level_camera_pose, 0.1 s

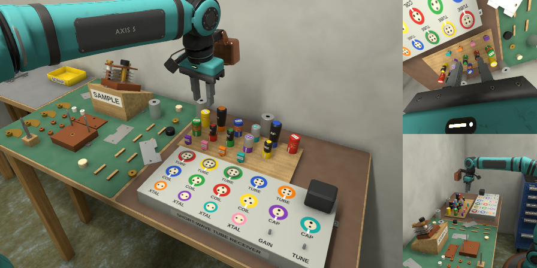R 1 383 685, 6 99 10, -79 -1 61, 35. Camera 598, -1 59 81, 100 1 0
R500596421506599510421499561035

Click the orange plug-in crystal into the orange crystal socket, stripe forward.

R511610420510598517416499555035
